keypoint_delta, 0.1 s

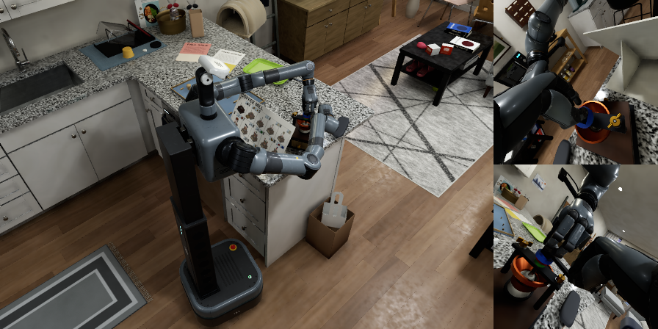R 363 1281 1607, 3 82 57, 4 -57 82, 0, tips 17 36 123, 24 48 123, 6 57 125, -14 43 56. L 292 1272 1644, -1 100 0, -23 0 97, 13, tips 28 -34 122, 25 -60 122, 6 -67 124, -13 -42 56. Base. Camera 1494, -2 71 70, 100 2 0

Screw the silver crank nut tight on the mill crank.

R503503502500499501500499501t500504498i500501500m500491495r500500500 L505500504486500503513500497t487508501i500500500m500500500r500500500 B500500500
